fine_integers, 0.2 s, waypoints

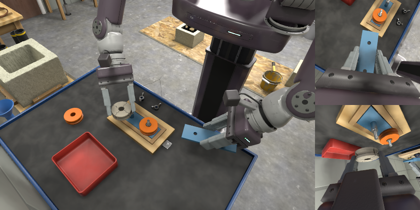R 557 -52 99, 40 53 -74, -79 61 1, 57. L 481 188 111, 24 -55 -80, -93 -37 -2, 44. Base. Camera 773 251 532, -51 -41 -75, -64 77 2
55679,-5173,9876,-10779,22051,4247,5662,48078,18779,11067,22284,-15155,7570,4352,0,0,0

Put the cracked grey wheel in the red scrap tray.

60982,-4917,9452,-9777,22441,3866,4669,48205,18802,11064,22265,-15147,7560,3348,-6,-23,-2
